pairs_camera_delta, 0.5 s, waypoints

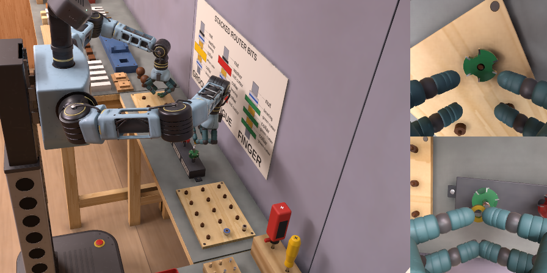R -18 26 1598, -27 85 46, -45 -53 72, 6, tips 19 -11 109, 19 11 109, -19 6 108, -19 -6 108. L -202 -187 2029, -9 82 56, 98 16 -8, 31, tips 19 24 110, 19 -24 109, -19 -23 109, -19 23 109. Base. Camera 1044, 9 -82 -57

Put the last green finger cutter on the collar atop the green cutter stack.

R: position x=-8 y=+1 z=+14 rotation rx=+0.3 ry=-12.8 rz=-6.1 grip=-6 thumb thumb_x=+0 thumb_y=+3 thumb_z=-2 index index_x=+0 index_y=-6 index_z=-4 middle middle_x=+0 middle_y=-5 middle_z=-3 ring ring_x=+0 ring_y=+5 ring_z=-3 | L: position x=+0 y=+0 z=+0 grip=-1 thumb thumb_x=+0 thumb_y=+0 thumb_z=+0 index index_x=+0 index_y=+0 index_z=+0 middle middle_x=+0 middle_y=+1 middle_z=-1 ring ring_x=+0 ring_y=-1 ring_z=-1
